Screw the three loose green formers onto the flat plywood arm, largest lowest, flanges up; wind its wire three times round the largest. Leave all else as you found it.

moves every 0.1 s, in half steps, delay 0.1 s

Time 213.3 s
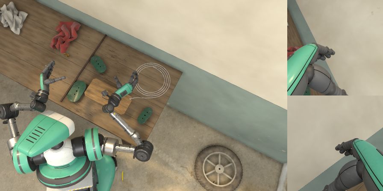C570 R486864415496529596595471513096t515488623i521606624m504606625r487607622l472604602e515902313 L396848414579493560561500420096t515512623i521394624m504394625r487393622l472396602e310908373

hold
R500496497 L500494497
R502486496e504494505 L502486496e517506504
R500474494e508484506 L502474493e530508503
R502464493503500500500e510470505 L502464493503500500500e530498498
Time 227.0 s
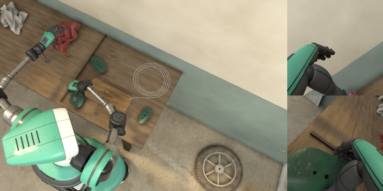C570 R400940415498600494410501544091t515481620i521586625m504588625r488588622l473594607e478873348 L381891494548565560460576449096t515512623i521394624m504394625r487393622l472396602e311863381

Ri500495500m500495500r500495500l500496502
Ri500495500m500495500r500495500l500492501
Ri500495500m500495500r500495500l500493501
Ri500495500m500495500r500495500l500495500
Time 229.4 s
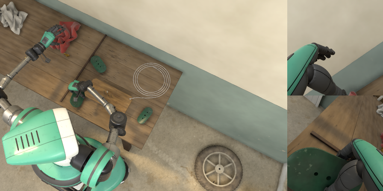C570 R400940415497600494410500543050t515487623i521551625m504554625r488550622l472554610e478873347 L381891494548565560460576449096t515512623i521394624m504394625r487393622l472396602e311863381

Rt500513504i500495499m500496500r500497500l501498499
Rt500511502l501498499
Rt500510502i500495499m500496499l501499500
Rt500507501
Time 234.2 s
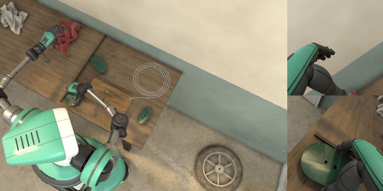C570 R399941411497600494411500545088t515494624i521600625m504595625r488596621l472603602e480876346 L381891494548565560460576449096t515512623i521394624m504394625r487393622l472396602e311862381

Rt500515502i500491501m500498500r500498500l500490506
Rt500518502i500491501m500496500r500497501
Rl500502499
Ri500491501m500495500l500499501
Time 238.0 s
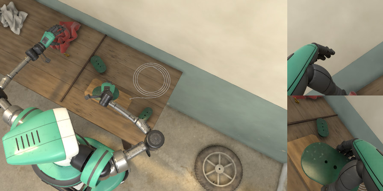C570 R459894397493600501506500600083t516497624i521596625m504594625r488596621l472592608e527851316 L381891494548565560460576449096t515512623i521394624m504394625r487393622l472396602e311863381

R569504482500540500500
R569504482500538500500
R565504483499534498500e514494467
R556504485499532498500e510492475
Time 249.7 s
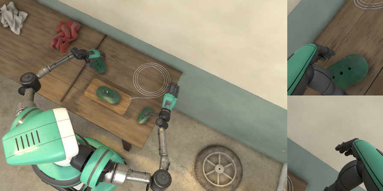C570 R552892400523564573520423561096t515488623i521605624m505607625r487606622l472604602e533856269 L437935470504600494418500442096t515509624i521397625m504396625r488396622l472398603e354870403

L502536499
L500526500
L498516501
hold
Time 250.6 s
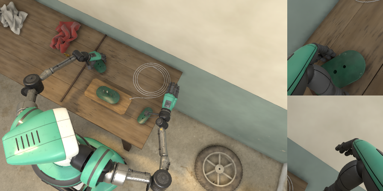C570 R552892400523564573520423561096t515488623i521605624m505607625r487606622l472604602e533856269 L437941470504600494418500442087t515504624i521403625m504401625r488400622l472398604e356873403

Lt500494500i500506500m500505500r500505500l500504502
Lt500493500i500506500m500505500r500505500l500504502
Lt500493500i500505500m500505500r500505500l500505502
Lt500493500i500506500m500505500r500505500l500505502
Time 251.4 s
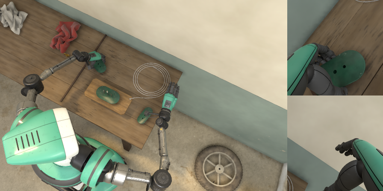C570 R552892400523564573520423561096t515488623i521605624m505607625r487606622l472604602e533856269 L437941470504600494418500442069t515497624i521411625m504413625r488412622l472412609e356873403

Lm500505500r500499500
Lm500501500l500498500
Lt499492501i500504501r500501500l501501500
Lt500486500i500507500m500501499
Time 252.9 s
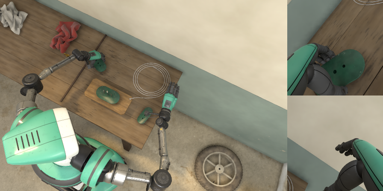C570 R552892401523564573520423561096t515488623i521605624m505607625r487606622l472604602e533856269 L437935470504600494418500442065t516494625i521413625m504415625r487412622l472415609e354871403

L500404497l500501500
L499398493500498500500e477456510
L497400476500494500500
L495412449500488500500
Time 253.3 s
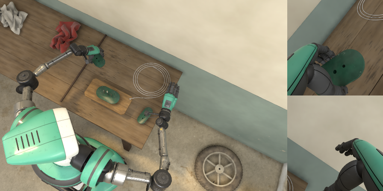C570 R552892400523564573520423561096t515488623i521605624m505607625r487606622l472604602e533856269 L437914468504600495420500440065t516494625i521413625m504415625r487412622l472415609e348862405

L492426427498482501500
L491432417498478501500
L490442410499478498500
L489454406499476498500
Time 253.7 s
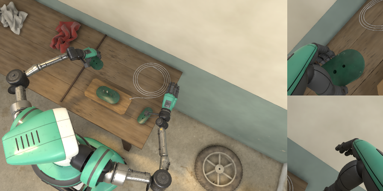C570 R552892400523564573520423561096t515488623i521605624m505607625r487606622l472604602e533856269 L435900451505600496429501429065t516494625i521413625m504415625r487412622l472415609e336857402

L488470401498476501500t498485499
L488486399498474501500
L491498404497476500500
L491502417497480500500
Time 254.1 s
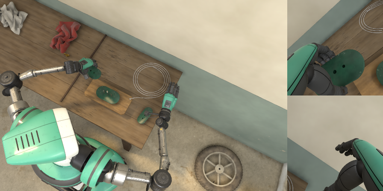C570 R552892400523564573520423561096t515488623i521605624m505607625r487606622l472604602e533856269 L432896430506600497444501417065t515495624i521413625m504415625r487412622l472415609e330856399

L493502434498484501500e496498498
L495504451498488501500e501496502
L498502470498492501500
L499500487
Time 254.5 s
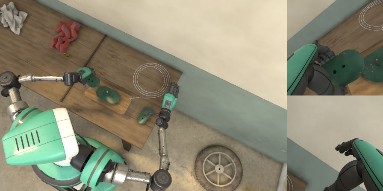C570 R552892400523564573520423561096t515488623i521605624m505607625r487606622l472604602e533856269 L431896419506600497452500412065t515495624i521413625m504415625r487412622l472415609e330856399

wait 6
Lt500484499
hold
hold
hold
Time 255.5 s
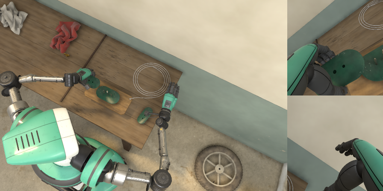C570 R552892400523564573520423561096t515488623i521605624m505607625r487606622l472604602e533856269 L431896419506600497452500412065t516494624i521413625m504415625r487412622l472415609e330856399

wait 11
L516500491
L535502480501500502500
L553504472
L565504467503500503500
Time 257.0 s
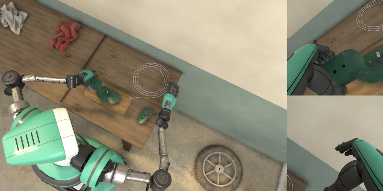C570 R552892400523564573520423561096t515488623i521605624m505607625r487606622l472604602e533856269 L437897415505600497452500412065t516494624i521413625m504415625r487412622l472415609e337858402

L569504466
L569504466500502503500
L563502469500502503500e577506515
L554502471501500502500e567502510
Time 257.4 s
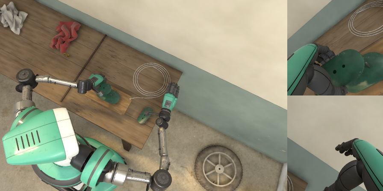C570 R552892400523564573520423561096t515488623i521605624m505607625r487606622l472604602e533856269 L451898408503600498451499413065t516494624i521413625m504415625r487412622l472415609e354862406

L541502477
L531500484501500502500
L515498492
hold
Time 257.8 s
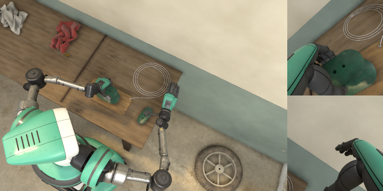C570 R552892400523564573520423561096t515488623i521605624m505607625r487606622l472604602e533856269 L458899405502600499452500412065t516494624i521413625m504415625r487412622l472415609e363862407

hold
hold
hold
L502500499
hold
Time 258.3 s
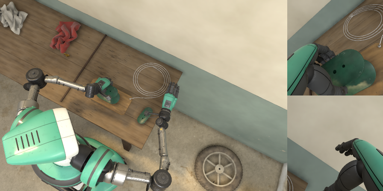C570 R552892400523564573520423561096t515488623i521605624m505607625r487606622l472604602e533856269 L458899405502600499452500412065t516494624i521413625m504415625r487412622l472415609e363862407

L500504500
L497508500
L499510498
L500510500
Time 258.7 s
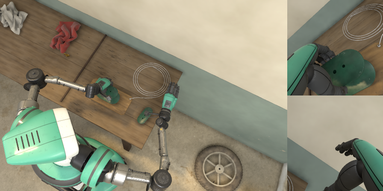C570 R552892400523564573520423561096t515488623i521605624m505607625r487606622l472604602e533856269 L458900405502600499452500412065t516494624i521413625m504415625r487412622l472415609e363863407

L500510500
L500510500
L500510500
L500510500
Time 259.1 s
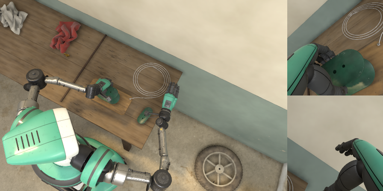C570 R552892400523564573520423561096t515488623i521605624m505607625r487606622l472604602e533856269 L458902405502600499452500412065t516494624i521413625m504415625r487412622l472415609e363864407

L499510498
L499510498
L500510500
L500506500
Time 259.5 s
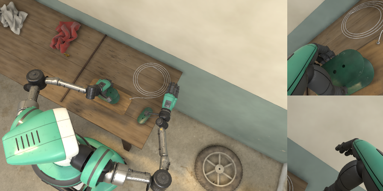C570 R552892400523564573520423561096t515488623i521605624m505607625r487606622l472604602e533856269 L458905405502600499452500412065t516494624i521413625m504415625r487412622l472415609e362865406

hold
hold
hold
L500518500
L500536500
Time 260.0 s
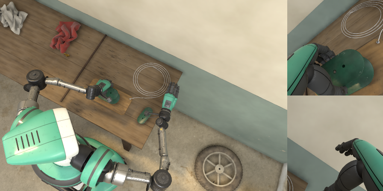C570 R552892400523564573520423561096t515488623i521605624m505607625r487606622l472604602e533856269 L458906405502600499452500412065t516494624i521413625m504415625r487412622l472415609e362866406

L499542498
L500534500
L500526500
L500516500t500489500i499506500m501503499l501501500e497500500
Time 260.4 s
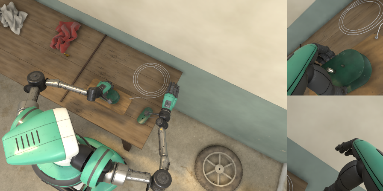C570 R552892400523564573520423561096t515488623i521605624m505607625r487606622l472604602e533856269 L458914405502600498452499412065t516494624i521413625m504416625r487412622l472415609e361869405

L499508498t500496500i500502500m500501500r500501500l500501500
Lt500501500i500499500m500499500r500499500l500499500
Lt500501500i500499500m500498500r500498500
Lt500502500i500498500m500498500r500498500l500498500
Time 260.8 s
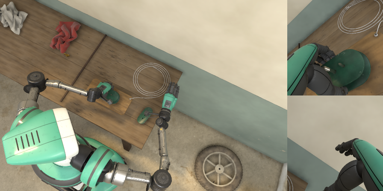C570 R552892400523564573520423561096t515488623i521605624m505607625r487606622l472604602e533856269 L458916405502600499452500412069t516496624i521411625m504413625r487411622l472413609e361869405

L500500500t500502500i500498500m500498500r500497500l500498500
Lt500505500i500494500m500493500r500494500l500493499
Lt499509500i500490500m500489500r500490500l500488496
Lt499507500i500493500r500493500
Ll500495498
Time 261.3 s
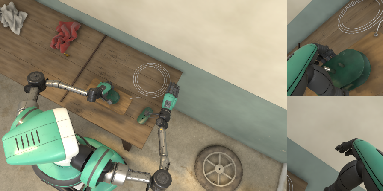C570 R552892400523564573520423561096t515488623i521605624m505607625r487606622l472604602e533856269 L458916405502600499452500412087t515505624i521401625m504403625r487401622l472402606e361869405

hold
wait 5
R490506504496494498500t500506502i500498501m499498500r500498500l500499501 L500476500
R478516508490486498500t500511502i500493501m499492500r500492500l500495503 L498450501
R468526512483480496500t500507502i500495501m500499500r500494500e503494513 L497424505502500499500
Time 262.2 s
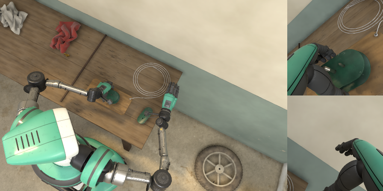C570 R551893401522566572517425563096t515490624i521604625m504605625r487605622l472604603e533856270 L458913405502600499452500412088t515505624i521401625m504402625r487401622l472401605e362867405

R462534512479474494500t500508501i500499500m500499500r500495500l500496502e503494516 L489414515505502496500
R457536511478470496500t500501500i501499500m500497500l500499500 L469430543515504492500
R456540507478470496500t500502499i500495500m500495500r500496500l500497501 L448458572524504487500
R456538501476470494500m500495500l500501500 L436480588527504485500
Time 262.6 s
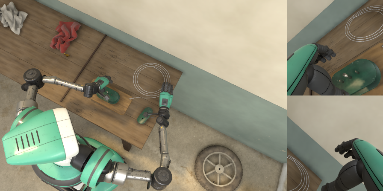C570 R542901403510576565501435576086t515498625i521599626m504601625r487599622l472599605e534856273 L454897412506600506450508414088t515505624i521401625m504402625r487401622l472401605e352861406

R458538497476470494500t500501500i500499500m500499500l500498501 L433490591527504482500e393482472
R459536493476470494500t500508501i500497500m500497500 L433492591527504482500
R461538489476470494500t500499500i501500500 L435494589528506483500
R466534485476470494500l501498501 L436494591530506482500
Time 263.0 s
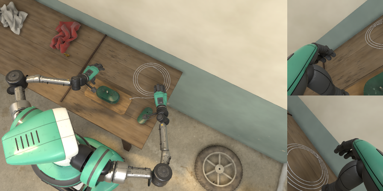C570 R533909402501585552481449584078t515502625i521594626m504597625r487596621l472597606e535854278 L441895432519595525450531419088t515505624i521401625m504402625r487401622l472401605e330858399

R469530482476470497500i500501500 L436494591530504482500
R470520478476470497500 L436494591530504482500
R470514475476470494500l500501500 L436496591530504482500
R476510473476472494500 L436496591527504482500
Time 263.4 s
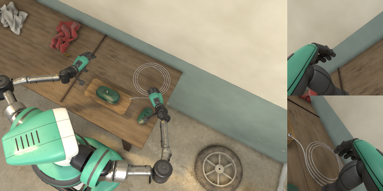C570 R526915397494593536460465585082t515498624i521595626m504596625r487596621l473595607e535852281 L428893452532584543453554430088t515505624i521401625m504402625r487401622l472401605e317855390

R476510470476470494500 L439494588527504482500
R479518467476470494500 L445496577525504486500
R484524464476470494500 L453498565522504489500
R488532462476470497500 L465498552516504491500e497506497
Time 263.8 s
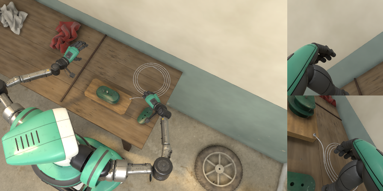C570 R521919389493598518441482578082t515498624i521595626m504596625r487596621l473596607e535851285 L416892470543571556458571443088t515505624i521401625m504402625r487401622l472401605e314856386

R490536464478472496500 L476498537512502492500
R494536466479476494500 L487496519
R496530469483478496500
R499522474487484498500
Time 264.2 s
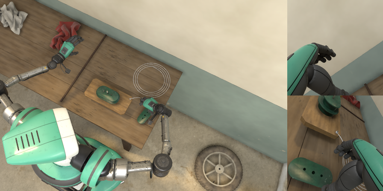C570 R519926381495600501426495567082t515498624i521595626m504596625r487596621l473596607e535852289 L412892477547565560461576449088t515505624i521401625m504402625r487401622l472401605e314857386

R498516483490488498500
R498510491
R500504497497498500500
hold
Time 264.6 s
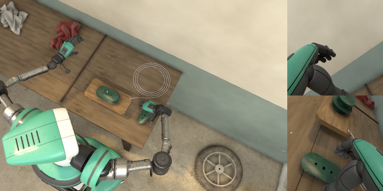C570 R519930378496600495421500561082t515498624i521595626m504596625r487596621l473596607e535853290 L412892477546565561461576449088t515505624i521401625m504402625r487401622l472401605e314857386

R500498500
R497500500
R492514497
R488530492
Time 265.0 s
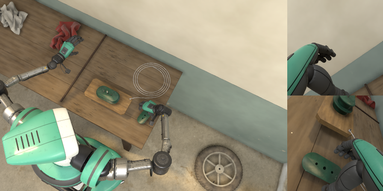C570 R518931377496600494421500561082t515498624i521595626m504596625r487596621l473596607e535853290 L412892477546565561461576449088t515505624i521401625m504402625r487401622l472401605e314857386

R488540492e498506504
R493540495
R497536500
R499530498
